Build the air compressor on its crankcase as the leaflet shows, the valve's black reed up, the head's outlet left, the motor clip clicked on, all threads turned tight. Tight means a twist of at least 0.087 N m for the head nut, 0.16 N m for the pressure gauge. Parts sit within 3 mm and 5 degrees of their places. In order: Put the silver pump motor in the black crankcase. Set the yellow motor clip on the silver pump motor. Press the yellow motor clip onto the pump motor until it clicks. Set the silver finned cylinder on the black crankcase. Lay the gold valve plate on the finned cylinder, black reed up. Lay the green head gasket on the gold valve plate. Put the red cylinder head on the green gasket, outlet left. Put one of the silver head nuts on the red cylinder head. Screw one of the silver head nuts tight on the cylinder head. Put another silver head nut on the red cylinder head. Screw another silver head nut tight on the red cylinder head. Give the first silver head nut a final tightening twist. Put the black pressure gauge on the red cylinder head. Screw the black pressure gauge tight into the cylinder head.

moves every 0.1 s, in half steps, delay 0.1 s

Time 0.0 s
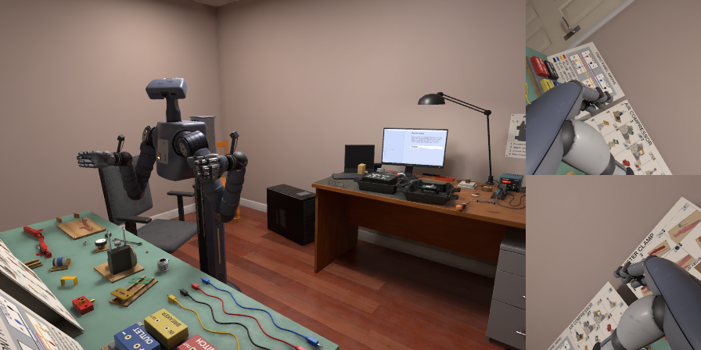C514 R326558582538489408408485464096t515488623i521606624m504606625r487607622l472604602e319627688 L441553519408491461461501592096t515512623i521394624m504394625r487393622l472396602e455627597

hold
R496496502502500501500
R493488507506500502500
R489484509509500501500
R490488507
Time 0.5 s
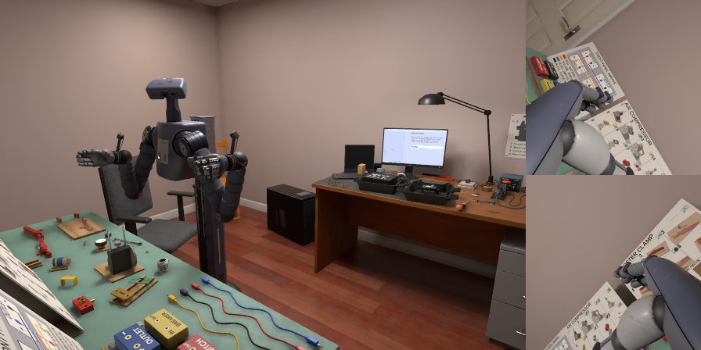C514 R325556583538491408408485464096t515488623i521606624m504606625r487607622l472604602e317626687 L441553518408491461461501592096t515512623i521394624m504394625r487393622l472396602e454627597

hold
R500498500502500501500
hold
hold
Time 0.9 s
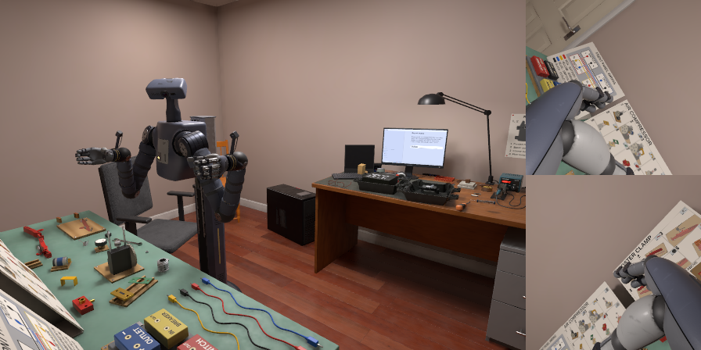C514 R324555584538494408408485463096t515488623i521606624m504606625r487607622l472604602e313624686 L441553518408491461461501592096t515512623i521394624m504394625r487393622l472396602e454627597

hold
R500498500 L500496500
R500490500e502490501 L500490500e500490500
R500478500e502478501 L500480500e499478502
R500468500e503468502 L499468502e498468503
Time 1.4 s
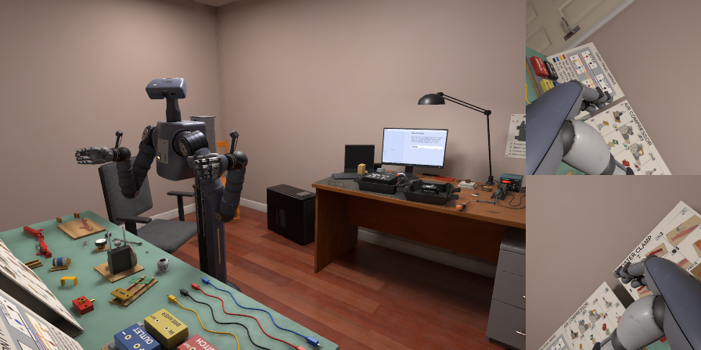C514 R324554584538494408408485463096t515488623i521606624m504606625r487607622l472604602e313624686 L441552518408491461461501592096t515512623i521394624m504394625r487393622l472396602e455626597

R499462502e502462501 L499460502e500460500
R499454502e496456495 L502452501e505456496
R500448500e494454488 L500448500e510454493
R501452498e496456492 L500452500e505456496
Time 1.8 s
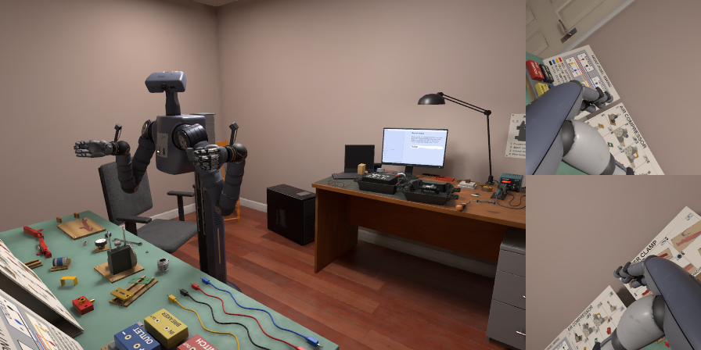C514 R324546584538494408408485463096t515488623i521606624m504606625r487607622l472604602e313615686 L441544519408491461461501592096t515512623i521394624m504394625r487393622l472396602e455618597

R500458500e500458500 L500458500e500458500
R499460502e502460501 L500460500e497460500
R499458502e501460498 L500458500e500460500
R500460500e500460500 L500460500e500460500
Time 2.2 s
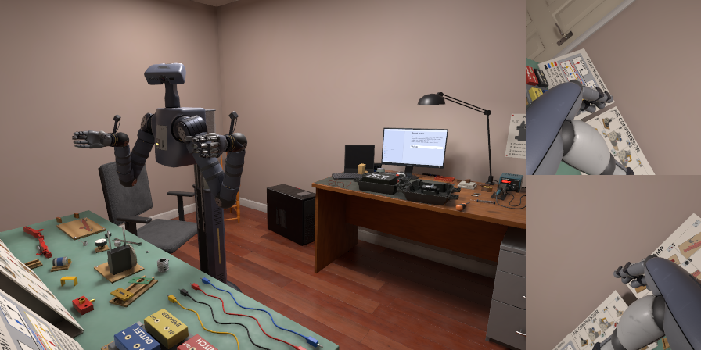C514 R324536584538494408408485463096t515488623i521606624m504606625r487607622l472604602e312606685 L441534518408491461461501592096t515512623i521394624m504394625r487393622l472396602e456609596

R500458500e498458499 L500458500e500460500
R500460500e500460500 L500460500e497460500
R500458500e501460498 L500458500e500460500
R500460500e502460501 L500460500e499460502
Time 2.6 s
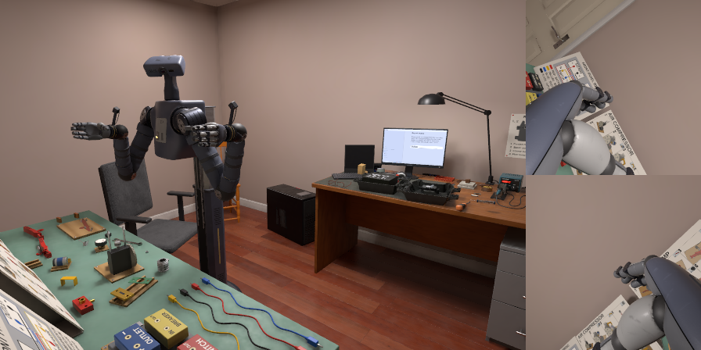C514 R324527584538494408408485463096t515488623i521606624m504606625r487607622l472604602e312597685 L441525518408491461461501592096t515512623i521394624m504394625r487393622l472396602e456600596

R500458500e500458503 L500460500e499458502
R500458500e500458503 L500460500e497458500
R500458500e500458503 L499458502e497458500
R500458500e500458500 L499456502e500458500
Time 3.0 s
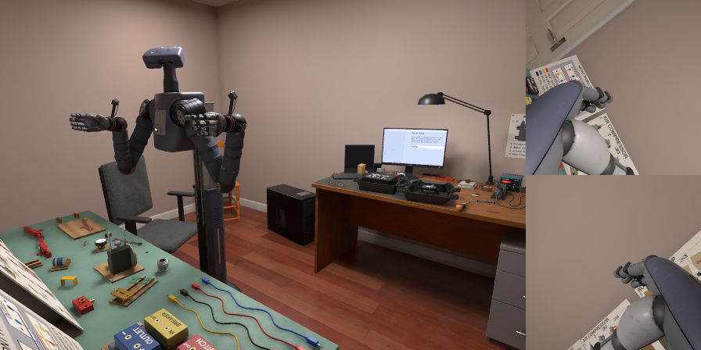C514 R324519584538494408408485463096t515488623i521606624m504606625r487607622l472604602e312588685 L441517518408491461461501592096t515512623i521394624m504394625r487393622l472396602e456591596

R502458501e500458500 L500456500e503458500
R502458501e500460500 L502458501e500458500
R500460500e502460501 L502460501e499460502
R499460502e500460503 L500460500e499460502
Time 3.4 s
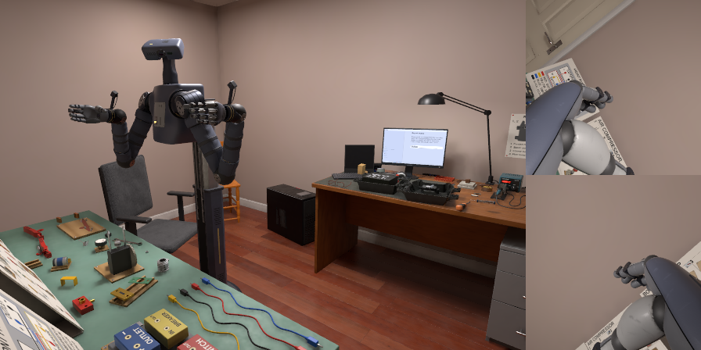C514 R324509584538494408408485463096t515488623i521606624m504606625r487607622l472604602e312579685 L441507519408491461461501592096t515512623i521394624m504394625r487393622l472396602e456582596

R499462502e502460504 L500462500e496460502
R500470500e506462512 L500470500e490464507
R500480500e505472511 L500480500e490474507
R500490500e502486504 L499490502e496488502
